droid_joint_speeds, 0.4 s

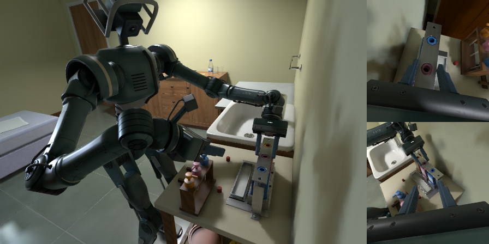R joints 26 51 -5 104 -84 75 -38, 500 -258 286, 42 73 -53, 87 -50 0, 43. L joints 63 5 -48 43 -94 73 -69, 608 -30 148, 0 -72 -69, -100 0 0, 41. Torso joints 446. Base. Camera 642 -641 546, -45 79 -42, 88 46 -8

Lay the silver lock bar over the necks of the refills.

[0.00, 0.00, 0.00, 0.00, 0.00, 0.00, 0.00, 0.61, -0.03, -0.04, -0.01, -0.11, 0.01, -0.05, -0.10, 0.71, 0.000, 0.000, 0.000, 0.000]
